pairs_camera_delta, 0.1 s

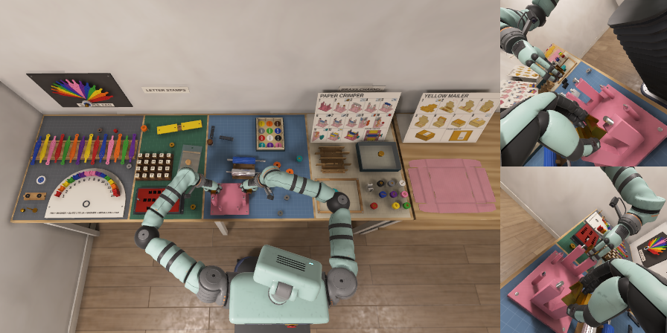R -4 113 1300, 0 38 92, -100 -8 4, 18, tips 13 23 104, 19 54 106, 5 54 105. L -176 119 1334, 0 38 92, -100 -1 1, 18, tips 13 -23 104, 20 -54 105, 5 -53 105. Base. Camera 1420, 0 -37 -93

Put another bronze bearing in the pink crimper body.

R: position x=-25 y=+3 z=+19 rotation rx=+0.2 ry=-2.0 rz=-4.0 grip=-15 thumb thumb_x=+1 thumb_y=+20 thumb_z=-6 index index_x=-1 index_y=-10 index_z=-4 middle middle_x=+0 middle_y=-10 middle_z=-4 | L: position x=+0 y=+0 z=-1 rotation rx=+0.0 ry=+0.0 rz=-0.1 grip=-15 thumb thumb_x=+1 thumb_y=-19 thumb_z=-7 index index_x=-1 index_y=+10 index_z=-3 middle middle_x=-1 middle_y=+9 middle_z=-4 | base forward=+0 left=+0 turn_left=+0.0
